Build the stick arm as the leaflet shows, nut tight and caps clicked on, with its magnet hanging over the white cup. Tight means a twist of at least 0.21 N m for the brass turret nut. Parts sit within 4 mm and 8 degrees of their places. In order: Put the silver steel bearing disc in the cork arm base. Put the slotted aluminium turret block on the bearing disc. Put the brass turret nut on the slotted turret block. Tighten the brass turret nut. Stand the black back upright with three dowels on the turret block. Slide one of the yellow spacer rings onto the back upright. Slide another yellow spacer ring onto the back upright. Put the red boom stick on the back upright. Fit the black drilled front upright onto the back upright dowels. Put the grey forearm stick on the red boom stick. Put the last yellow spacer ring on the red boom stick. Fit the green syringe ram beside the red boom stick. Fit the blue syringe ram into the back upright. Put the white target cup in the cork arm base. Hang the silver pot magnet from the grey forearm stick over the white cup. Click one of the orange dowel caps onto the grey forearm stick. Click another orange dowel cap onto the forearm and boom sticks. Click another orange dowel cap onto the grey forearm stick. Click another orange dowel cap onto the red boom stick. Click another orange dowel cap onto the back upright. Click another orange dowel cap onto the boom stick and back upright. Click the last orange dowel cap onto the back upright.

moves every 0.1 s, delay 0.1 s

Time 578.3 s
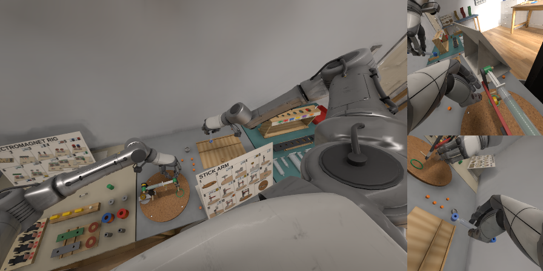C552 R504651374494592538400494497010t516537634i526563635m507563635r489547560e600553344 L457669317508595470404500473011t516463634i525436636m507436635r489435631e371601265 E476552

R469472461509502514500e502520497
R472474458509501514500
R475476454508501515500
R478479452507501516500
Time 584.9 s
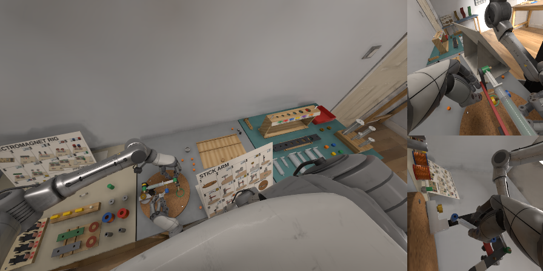C552 R442681294474520594429430496010t516537634i526563635m507563635r489547560e543648280 L457670317508595470404500473011t516463634i525436636m507436635r489435631e371602265 E476552

hold
hold
hold
R501499500499501500500t503514496i498493498m500493497
R501499500498501501500
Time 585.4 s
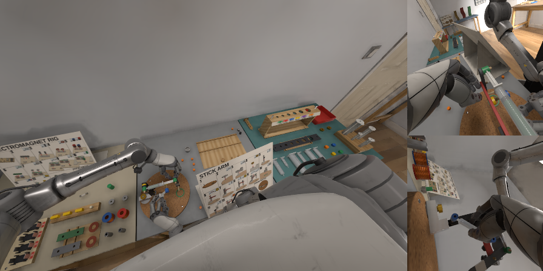C552 R442681294474520594429430496010t516537634i526563635m507563635r489547560e543648280 L457670317508595470404500473011t516463634i525436636m507436635r489435631e371602265 E476552

hold
hold
R501499500500501500500
hold
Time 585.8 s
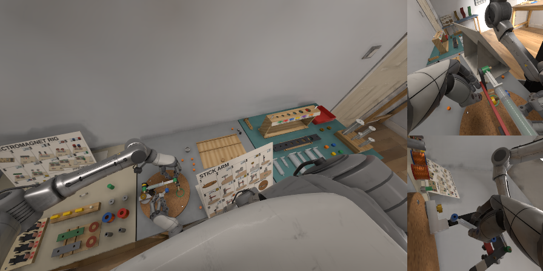C552 R442681294475522594430429498010t516537634i525563636m507563635r489547560e543648280 L457670317508595470404500473011t516463634i525436636m507436635r489435631e371602265 E476552

R501500500501501500500
hold
hold
R500499500
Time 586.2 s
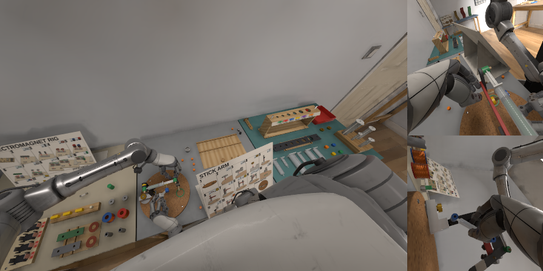C552 R442681294476521595429429498010t516537634i525563636m507563635r489547560e543648280 L457670317508595470404500473011t516463634i525436636m507436635r489435631e371602265 E476552

hold
R500499501501501501500
hold
R501499500
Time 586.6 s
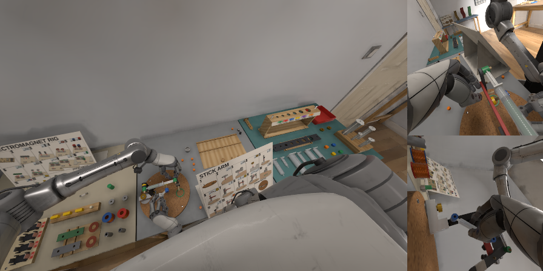C552 R442681295477521595430429498010t516537634i525563636m507563635r489547560e542648279 L457670317508595470404500473011t516463634i525436636m507436635r489435631e371602265 E476552

R502499500
hold
R501500500
R501500501501501500500 Li500501499
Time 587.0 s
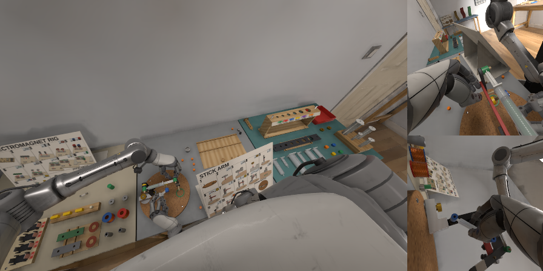C552 R442681295477520595430429498010t516537634i525563636m507563635r489547560e542648279 L457670317508595470404500473011t516463634i525436636m507436635r489435631e371602265 E476552

hold
R500500500
R500499501501501501500
hold
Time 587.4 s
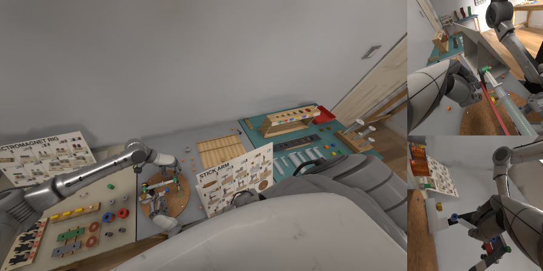C552 R442681295478519596430429498010t516537634i525563636m507563635r489547560e541648279 L457670317508595470404500473010t516463634i525437635m507436635r489435631e371602265 E476552

hold
hold
hold
R501500501500501500500
R501500502499501500500
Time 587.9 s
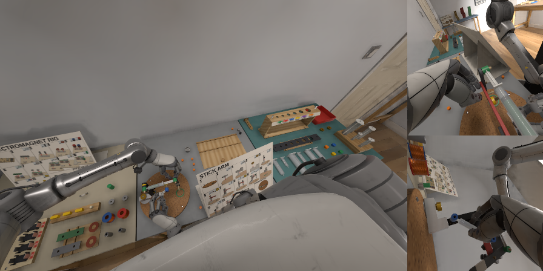C552 R442681296478518596430428498010t516537634i525563636m507563635r489547560e541648279 L457670317508595470404500473010t516463634i525437635m507436635r489435631e371602265 E476552

R500499502
R500499502 Li500499501
R500499503499501500500
R500499503
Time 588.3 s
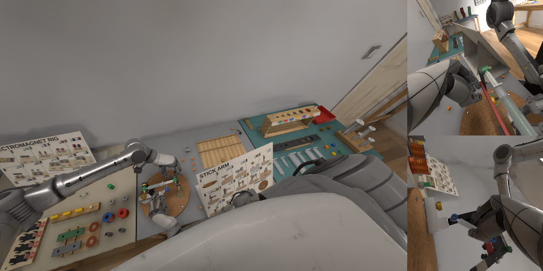C552 R441681297479519596430428499010t516537634i525563636m507563635r489547560e540648279 L457670317508595470404500473011t516463634i525436635m507436635r489435631e371602265 E476552

R500499503
R500499503
R500499503 Li501500499
R500499503499501499500t504514496
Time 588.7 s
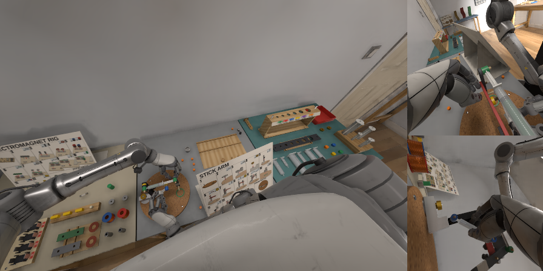C552 R441681298480520596430428500010t516537635i525563636m507563635r489547560e540648279 L457669317508595470404500473011t516463634i524436636m507436635r489435631e371602265 E476552

R500499503t504514496
R500499503t504514496
Rt504514496
R501499501t504514496
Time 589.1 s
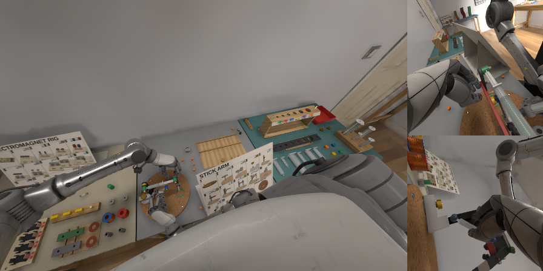C552 R440681299481521596429429502010t516537635i525563636m507563635r489547560e540648280 L457670317508595470404500473011t516463634i525436635m507436635r489435631e371602265 E476552

Rt504514496
Rt504514496 Li499500501
Rt504514496
Rt504514496
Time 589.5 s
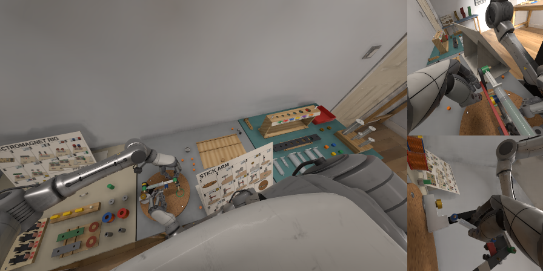C552 R440681299481521596429429502010t516537635i525563636m507563635r489547560e540648280 L457670317508595470404500473011t516463634i525436635m507436635r489435631e371602265 E476552

Rt504514496
Rt504514496
Rt504514496
Rt504514496
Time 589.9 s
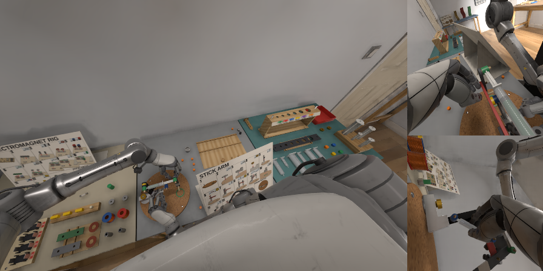C552 R440681299481521596429429502010t516537635i525563636m507563635r489547560e540648280 L457670317508595470404500473011t516463634i524436636m507436635r489435631e371602265 E476552

Rt503510497i499495498m499495498
Rt501504499i500498499m500498499
Rt500499500i500501500m500501500
hold
Rt500499500i500501500m500501500
Ri500501500m500501500
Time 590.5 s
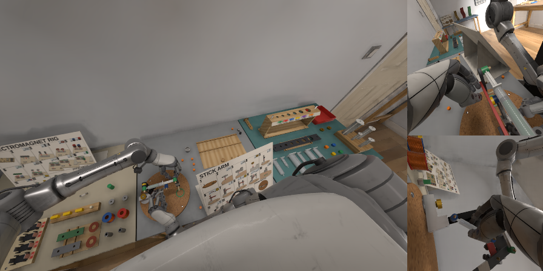C552 R440681300481521596429429502014t516535635i526565636m507565635r489547560e540648280 L457670317508595470404500473011t516463634i524436636m507436635r489435631e371602265 E476552

Rt500497500i500503500m500503500
Rt499494500i500507500m500507500r500499503
Ri500507500m500510500r500497506
Rm499506500r500497507
Rm499501500r500498507
Rr500499505
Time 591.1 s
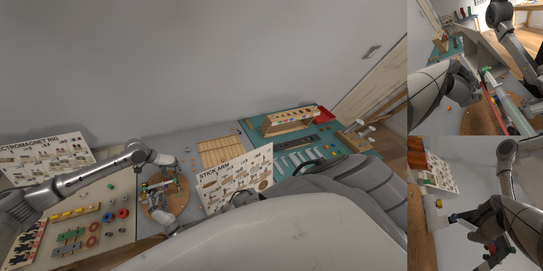C552 R440681300481521596429429502027t515529635i526572636m507574635r489544566e540648280 L457670317508595470404500473011t516463634i524436636m507436635r489435631e371602265 E476552

hold
R502499496r500500502
R503499492
R504499487 L500499502
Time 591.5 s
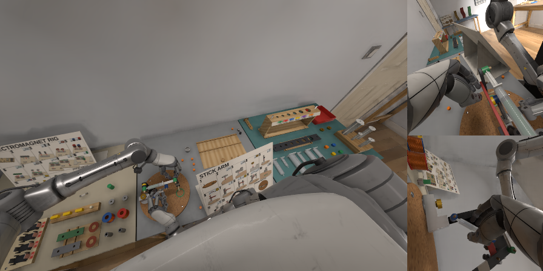C552 R441681299481521596429429502027t515529635i526572636m506572635r489543571e540648279 L457670317508595470404500473011t516463634i524436636m507436635r489435631e371602265 E476552

R505500483 L500499504
R507500479
R508499478
R505499485
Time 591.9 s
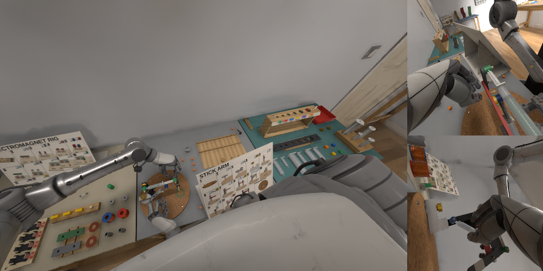C552 R442681292481521596429429502027t515529635i526572636m506572635r489543571e541649275 L457669318508595470404500473011t516463634i524436636m507436635r489435631e371601266 E476552

R502500494
R501500499
hold
hold
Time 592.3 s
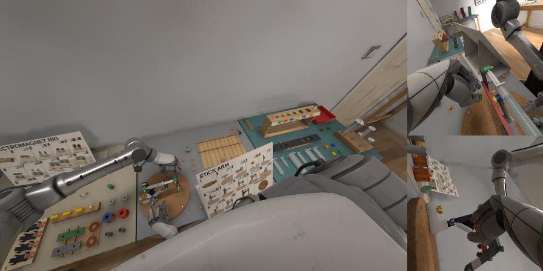C552 R443681289481521596429429502027t515529635i526572636m506572635r489543571e541649273 L457669318508595470404500473011t516463634i524436636m507436635r489435631e371601266 E476552

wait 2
Rt499496500i499506501m500496497
Rt497485502i497519503m499483485
Rt495471500i495529501m499477467
Rt495468498i495532497m500481456
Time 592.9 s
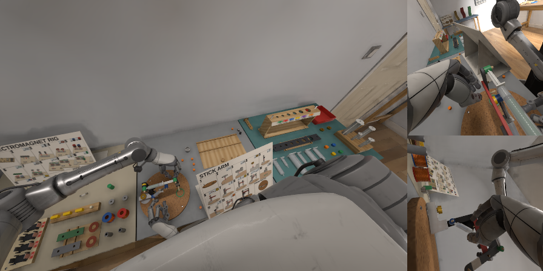C552 R443681289481521596429429502032t514524635i525579637m506566631r489543571e542649273 L457669318508595470404500473011t516463634i524436636m507436635r489435631e371601266 E476552

Rt496475497i494522496m501492463
Rm501497482
Ri497503499m501499493
Rm500500496
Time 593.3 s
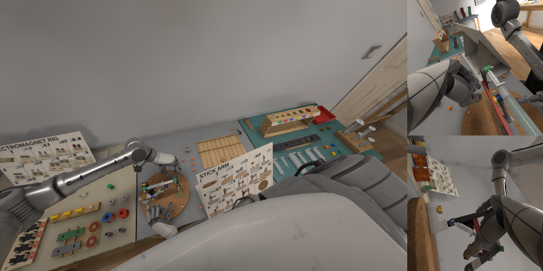C552 R443681289481521596429429502072t509491633i518612634m506547584r489543571e542649273 L457669318508595470404500473011t516463634i524436636m507436635r489435631e371601266 E476552

hold
hold
hold
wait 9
R508490489499498499500e510500506
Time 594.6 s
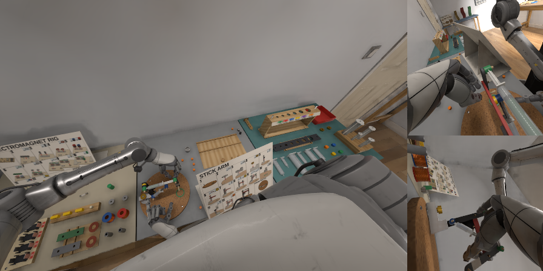C552 R443681289481521596429429502073t509490633i517612634m506547580r489543571e542649273 L457669318508595470404500473011t516463634i524436636m507436635r489435631e371601266 E476552

R515480481499494498500t501505501i500495501e522500511
R520467488499491498500t501509501i499491501
R522455501500489499500t502511501i500489501
R523449509500488500500t502511500i500490500
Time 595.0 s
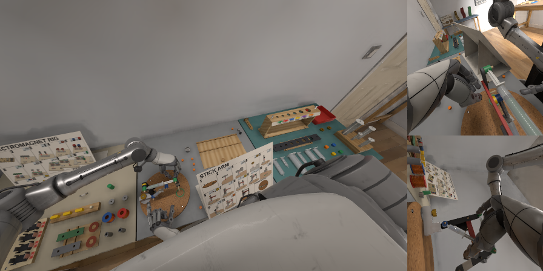C552 R448673284474524594428431498066t509494634i516607635m506547580r489543571e550649278 L457669318508595470404500473011t516463634i524436636m507436635r489435631e371601266 E476552

R522449513501488500500t502510500i500490500
R520448515501488501500t502510500i500489500e531479548
R519449515501488501500t502511500i500489500e527475548
R518450517501488501500t500504500i500498500e527472547
